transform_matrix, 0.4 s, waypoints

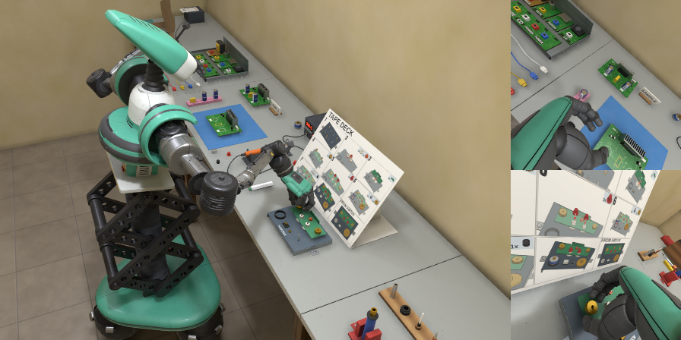R 437 -385 51, -1 1 -100, 61 -79 -1, 28, tips 16 25 124, 23 67 124, 6 68 125, -10 42 59, -22 40 54. L 364 424 199, 33 -72 -61, -53 -67 51, 32, tips 15 -24 124, 24 -70 125, 6 -70 125, -10 -40 66, -21 -39 60. Base. Camera -209 -1427 1096, 33 73 -60, 91 -41 2
right matrix: 0.789 0.615 -0.007 0.437 0.615 -0.789 0.008 -0.385 -0.001 -0.011 -1.000 0.051; gripper: 0.028; thumb: 0.016 0.025 0.124; index: 0.023 0.067 0.124; middle: 0.006 0.068 0.125; ring: -0.010 0.042 0.059; little: -0.022 0.040 0.054
left matrix: 0.781 -0.531 0.329 0.364 -0.154 -0.674 -0.722 0.424 0.605 0.513 -0.608 0.199; gripper: 0.032; thumb: 0.015 -0.024 0.124; index: 0.024 -0.070 0.125; middle: 0.006 -0.070 0.125; ring: -0.010 -0.040 0.066; little: -0.021 -0.039 0.060
base: 0.000 0.000 0.000

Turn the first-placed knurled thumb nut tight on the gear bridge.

right matrix: 0.046 0.999 -0.012 0.436 0.999 -0.046 0.005 -0.386 0.004 -0.013 -1.000 0.049; thumb: 0.015 0.025 0.124; index: 0.024 0.069 0.125; middle: 0.006 0.069 0.125; ring: -0.010 0.040 0.066; little: -0.021 0.039 0.059
left matrix: 0.781 -0.530 0.330 0.364 -0.153 -0.675 -0.722 0.425 0.605 0.513 -0.608 0.199; thumb: 0.015 -0.023 0.124; index: 0.024 -0.071 0.125; little: -0.022 -0.039 0.059
